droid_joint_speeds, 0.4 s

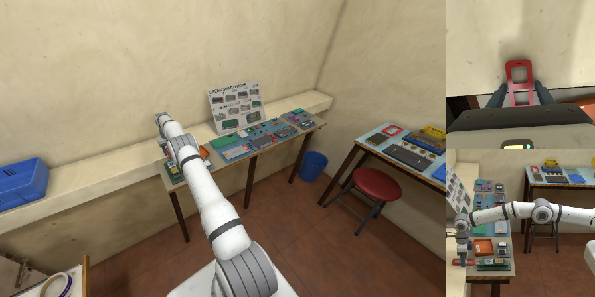R joints 5 75 33 0 73 -2, 815 -71 12, -1 0 -100, -6 -100 0, 60. Torso joints 484. Camera -6 103 712, 63 -42 -65, -55 -83 0

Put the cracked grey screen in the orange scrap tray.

[-0.03, -0.47, 0.73, 0.00, -0.25, 0.03, 0.59, 0.000]
